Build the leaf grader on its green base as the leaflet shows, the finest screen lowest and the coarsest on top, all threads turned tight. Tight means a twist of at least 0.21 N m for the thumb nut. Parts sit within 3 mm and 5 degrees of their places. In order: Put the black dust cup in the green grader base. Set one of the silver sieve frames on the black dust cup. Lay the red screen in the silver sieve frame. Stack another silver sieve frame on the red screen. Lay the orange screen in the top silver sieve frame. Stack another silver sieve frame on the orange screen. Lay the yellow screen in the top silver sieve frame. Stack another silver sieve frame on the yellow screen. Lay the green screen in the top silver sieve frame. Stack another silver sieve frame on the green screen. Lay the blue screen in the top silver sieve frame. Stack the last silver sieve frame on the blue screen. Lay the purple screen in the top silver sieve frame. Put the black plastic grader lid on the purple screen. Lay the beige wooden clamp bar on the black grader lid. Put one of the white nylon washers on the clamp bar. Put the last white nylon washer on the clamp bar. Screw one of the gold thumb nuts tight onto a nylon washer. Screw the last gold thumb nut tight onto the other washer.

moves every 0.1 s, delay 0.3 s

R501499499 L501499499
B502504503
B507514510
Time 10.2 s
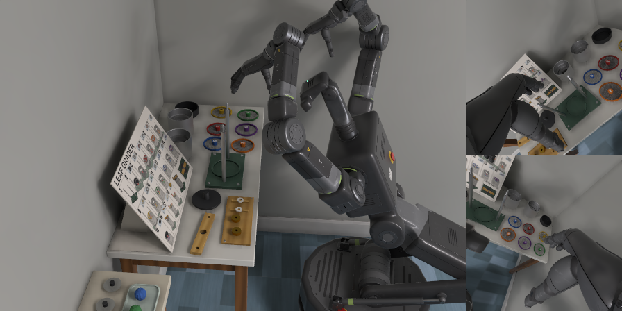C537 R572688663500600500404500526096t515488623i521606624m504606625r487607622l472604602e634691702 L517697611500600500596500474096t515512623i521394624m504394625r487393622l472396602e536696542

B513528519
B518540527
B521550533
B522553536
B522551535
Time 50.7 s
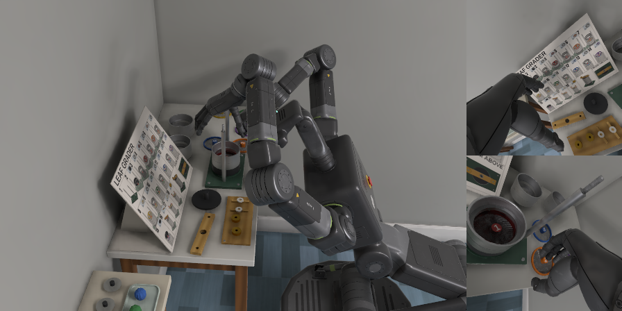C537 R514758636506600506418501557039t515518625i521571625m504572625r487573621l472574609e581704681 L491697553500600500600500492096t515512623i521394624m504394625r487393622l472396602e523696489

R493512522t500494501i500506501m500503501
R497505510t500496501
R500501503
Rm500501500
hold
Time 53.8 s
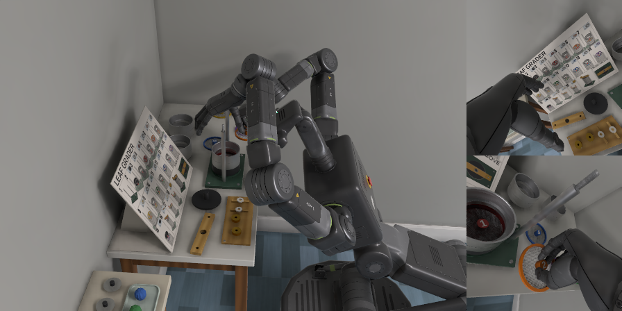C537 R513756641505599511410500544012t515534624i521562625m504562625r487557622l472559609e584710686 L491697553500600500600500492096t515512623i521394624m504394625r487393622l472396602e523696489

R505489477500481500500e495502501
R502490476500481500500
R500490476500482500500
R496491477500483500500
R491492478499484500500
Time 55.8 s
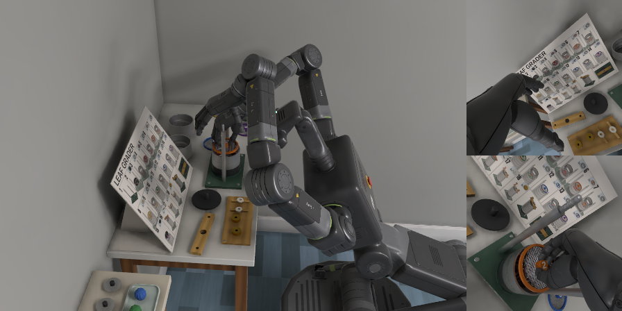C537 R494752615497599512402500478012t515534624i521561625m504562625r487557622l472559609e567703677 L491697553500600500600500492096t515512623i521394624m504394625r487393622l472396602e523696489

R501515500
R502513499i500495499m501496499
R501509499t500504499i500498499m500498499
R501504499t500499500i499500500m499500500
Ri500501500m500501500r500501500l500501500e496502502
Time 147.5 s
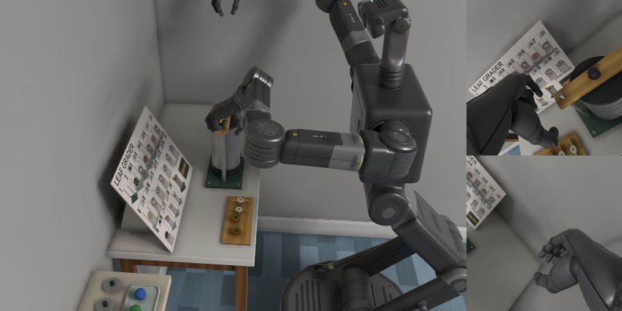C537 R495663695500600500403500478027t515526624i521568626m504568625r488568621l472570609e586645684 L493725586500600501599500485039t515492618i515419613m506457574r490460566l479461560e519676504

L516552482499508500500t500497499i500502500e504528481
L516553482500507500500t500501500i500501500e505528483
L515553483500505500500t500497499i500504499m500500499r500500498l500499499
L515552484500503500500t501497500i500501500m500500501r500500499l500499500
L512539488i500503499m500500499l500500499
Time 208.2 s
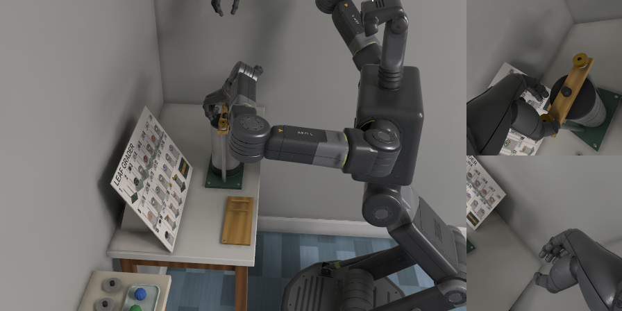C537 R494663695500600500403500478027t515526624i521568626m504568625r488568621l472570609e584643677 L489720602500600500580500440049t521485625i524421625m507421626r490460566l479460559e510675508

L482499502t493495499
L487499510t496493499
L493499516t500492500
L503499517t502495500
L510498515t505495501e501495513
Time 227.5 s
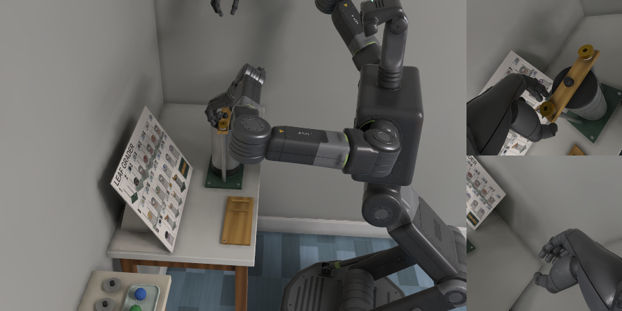C537 R494663695500600500403500478027t515526624i521568626m504568625r488568621l472570609e584643677 L492721598500600500586500449050t515486624i524421626m506421626r490460566l479461560e510674505

L501487498
L501491499
hold
hold
hold
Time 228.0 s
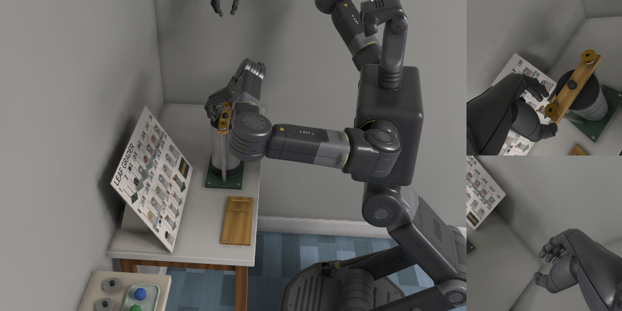C537 R494663695500600500403500478027t515526624i521568626m504568625r488568621l472570609e584643677 L492716598500600500586500449050t515486624i524421626m506421626r490460566l479461560e511672505

hold
hold
L500499498
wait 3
L502492498
L504485495e502490497
L510476486e505483489
L517473476e506483481
L522472468
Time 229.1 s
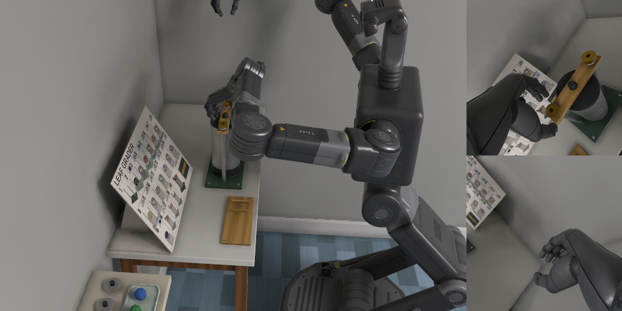C537 R494663695500600500403500478027t515526624i521568626m504568625r488568621l472570609e584643677 L492715598500600500586500449050t515486624i524421626m506421626r490460566l479461560e511671505

L524476466
L519485472
L513490482
L506495492
hold
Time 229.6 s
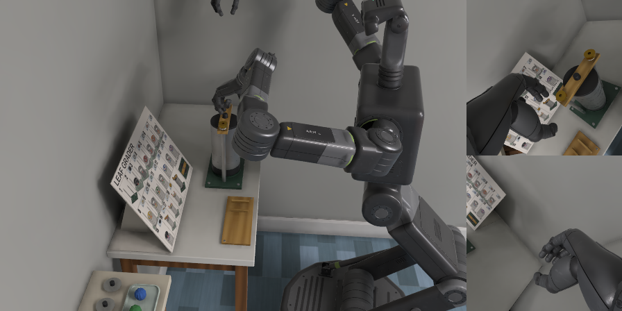C537 R494663695500600500403500478027t515526624i521568626m504568625r488568621l472570609e585642677 L500703586500600501586501449050t515486624i524421626m506421626r490460566l479461560e514664494

hold
L501499498
hold
hold
hold
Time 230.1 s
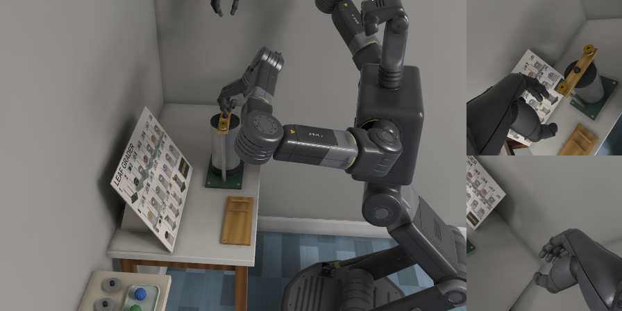C537 R494663695500600500403500478027t515526624i521568626m504568625r488568621l472570609e584643677 L503701582500600500586500449050t515486624i524421626m506421626r490460566l479461560e515663490

hold
hold
hold
hold
hold
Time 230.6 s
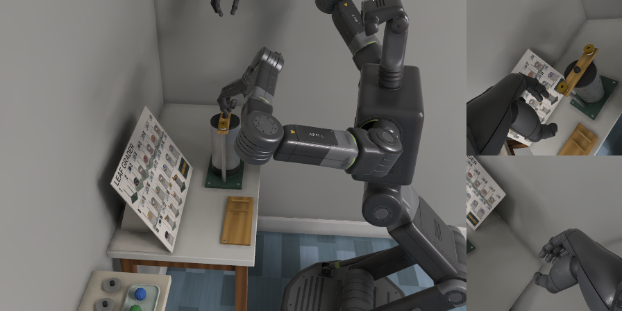C537 R494663695500600500403500478027t515526624i521568626m504568625r488568621l472570609e584643677 L503701582500600500586500449050t515486624i524421626m506421626r490460566l479461560e515663490

hold
hold
hold
hold
hold
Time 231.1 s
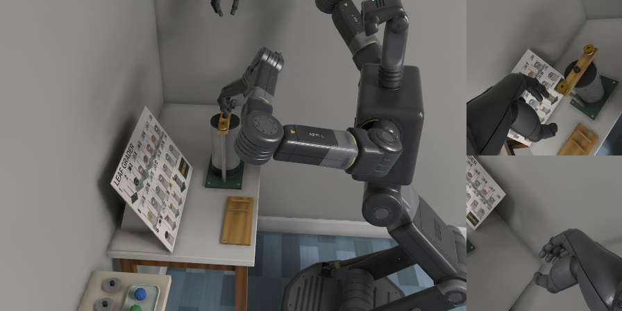C537 R494663695500600500403500478027t515526624i521568626m504568625r488568621l472570609e584643677 L503701582500600500586500449050t515486624i524421626m506421626r490460566l479461560e515663490

done
